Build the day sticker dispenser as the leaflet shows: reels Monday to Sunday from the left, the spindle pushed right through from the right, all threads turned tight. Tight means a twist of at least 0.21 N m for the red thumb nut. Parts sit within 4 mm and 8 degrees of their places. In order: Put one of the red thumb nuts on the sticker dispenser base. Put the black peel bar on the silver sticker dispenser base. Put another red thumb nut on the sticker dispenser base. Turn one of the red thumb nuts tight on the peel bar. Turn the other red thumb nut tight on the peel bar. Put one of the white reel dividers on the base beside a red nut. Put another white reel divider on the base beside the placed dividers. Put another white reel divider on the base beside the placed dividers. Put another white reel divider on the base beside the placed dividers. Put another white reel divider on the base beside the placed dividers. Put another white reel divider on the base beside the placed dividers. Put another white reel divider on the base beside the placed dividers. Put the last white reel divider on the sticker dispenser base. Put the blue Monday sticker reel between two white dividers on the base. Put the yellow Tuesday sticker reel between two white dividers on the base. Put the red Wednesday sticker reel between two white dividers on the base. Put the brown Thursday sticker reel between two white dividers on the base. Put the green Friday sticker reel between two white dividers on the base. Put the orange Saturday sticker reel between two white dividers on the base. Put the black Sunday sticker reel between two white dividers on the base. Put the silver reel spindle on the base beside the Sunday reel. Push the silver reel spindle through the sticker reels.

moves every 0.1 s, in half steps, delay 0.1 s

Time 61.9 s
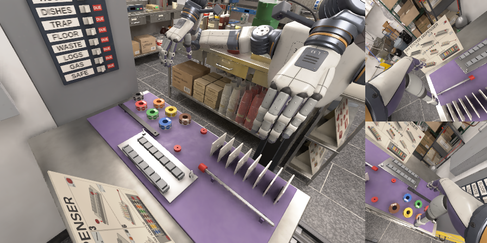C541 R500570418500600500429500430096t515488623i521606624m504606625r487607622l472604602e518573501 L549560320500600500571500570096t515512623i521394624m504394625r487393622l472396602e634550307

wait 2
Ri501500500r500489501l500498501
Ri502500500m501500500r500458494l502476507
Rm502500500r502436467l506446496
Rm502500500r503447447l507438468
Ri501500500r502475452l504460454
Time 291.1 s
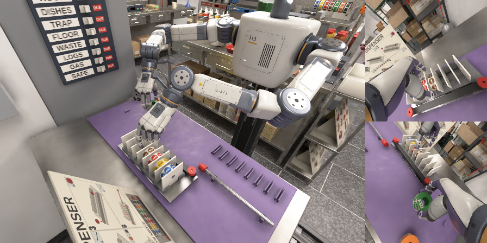C541 R473618412518598499464506407051t515511624i524577626m507578626r491541558l479541553e477574517 L479613353492600502569504573046t515495625i515412625m506457574r490460566l479461559e581581357

R510460464502534477500 L513482524506490519500
R510460464502534477500 L523474535509486529500e538522475
R510460464504534479500r500501499 L525474538510484533500
R510462464504534479500 L523476538512484534500
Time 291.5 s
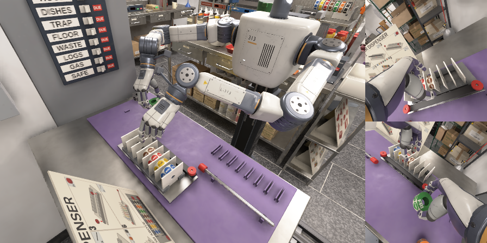C541 R475610405533594495445515418051t515511624i524577626m507578626r490542557l478542551e476573509 L481609358478597506563510577046t515495625i515412625m506457574r490460566l479461559e587585353

R510462464504534477500 L522478541512484534500
R510462464502534477500e495482460 L523478538512484532500
R510462466502532477500 L524478540512484532500
R510462466502532479500 L524476540512484532500
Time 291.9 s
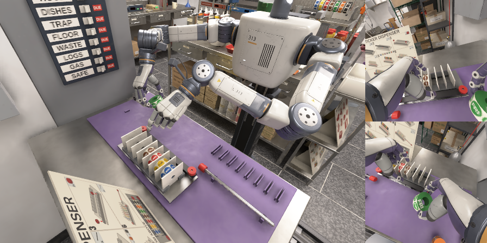C541 R477602397545588488430527434051t515511624i524577626m507578626r490542556l478542551e474570501 L485604366455589509550516585046t515495625i515412625m506457574r490460566l479461559e593592352

R512462465504534477500 L522478541510484533500
R512462463504534477500 L521478539510484533500
R510464466504534477500 L522480541510484533500e512534512
R514470465502532479500 L519480537510486531500
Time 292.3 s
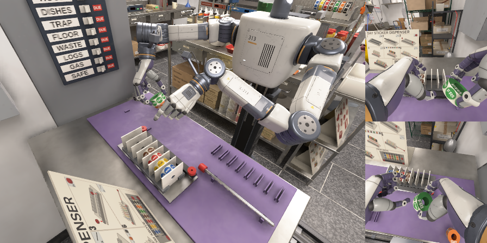C541 R480595390555581478422540452051t515511624i524577626m507578626r490542556l478542551e474567493 L488599374435575509536520591046t515495625i515412625m506457574r490460566l479461559e596600354

R524480463503530481500 L516484530509490525500
R530504466501522486500 L510490521507494515500
R533524472 L506494509503496508500
R527532483 L500500502
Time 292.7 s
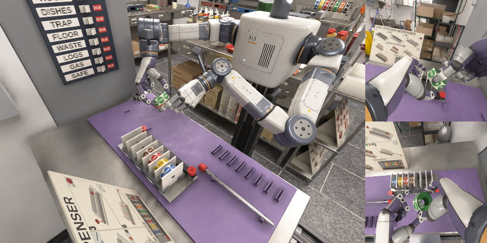C541 R485592382559574469420550467051t515511624i524577626m507578626r490542556l478542551e475567486 L491595380424564508527520594046t515495625i515412625m506457574r490460566l479461559e597604356

R515520491500500500500
hold
hold
hold
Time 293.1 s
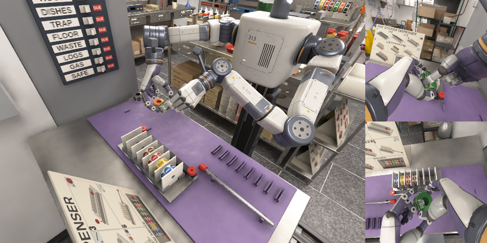C541 R488596381559574468420550467051t515511624i524577626m507578626r490542556l478542551e475569485 L491595380424564508526520595046t515495625i515412625m506457574r490460566l479461559e597604356

L500498502499500496500t500496500i500506500
L500498502501500494500
L500498502t500496500
Lt500496500i500505500
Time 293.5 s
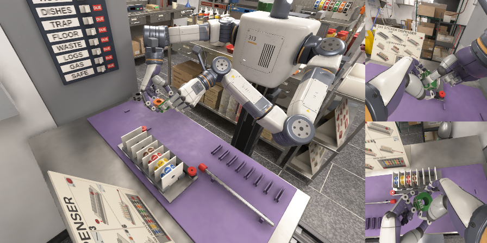C541 R488596381559574468420550467051t515511624i524577626m507578626r490542556l478542551e475569485 L491595380425566508527519595040t515491625i515417625m506457574r490460566l479461559e596603357

Li500505500
Lt500497500i500501500
Rt502514499i500494499m499491498r500501499 Lt500497500i500499500
Lt500500499i500502500
Lt500496500i500508500m500500499r500500499l500500499
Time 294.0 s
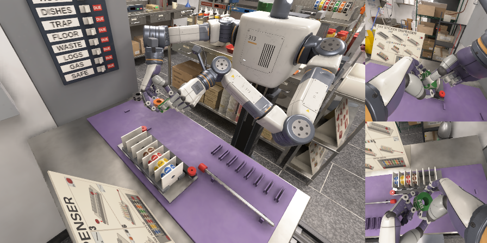C541 R488596381559574468420550467051t515511624i524577626m506578626r490543556l478542551e475569485 L491595380425566508527518595036t515488624i515418625m506457574r490460566l479461559e596603357

Lt500491499i501513499m500500497r500500497l500500497
Lt501488499i502514498l501500497
Rt501507500i500497500m500496499 Lm500500497r500500497
Rt501500500i500501500m501500500 Lt501486499i501514498m500500497r500500497l501499498
